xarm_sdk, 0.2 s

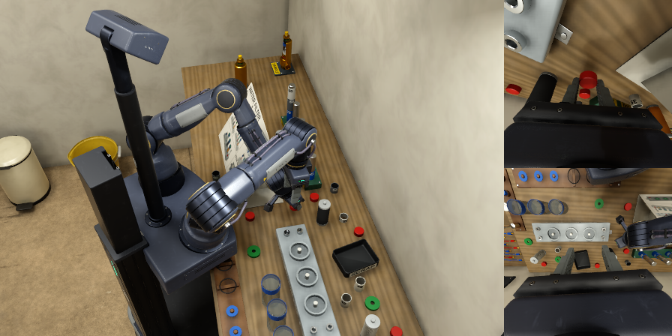R 275 -314 373, -5 2 -100, 34 94 0, 52. L 429 -163 52, 41 3 -91, -8 100 0, 33. Base. Camera -314 -979 1416, 39 56 -73, 81 -58 -2
right.set_servo_cartesian([274.5, -314.3, 373.3, 179.8, -3.0, 159.8])
right.set_gripper_position(404)
left.set_servo_cartesian([429.3, -162.9, 52.0, -179.8, 24.1, -175.2])
left.set_gripper_position(257)
base.move(0.0, 0.0, 0.0)

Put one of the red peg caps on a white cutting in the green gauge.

right.set_servo_cartesian([297.5, -340.0, 334.2, 180.2, -8.1, 161.4])
left.set_servo_cartesian([430.5, -162.7, 109.9, -180.0, 24.0, -175.1])
left.set_gripper_position(0)
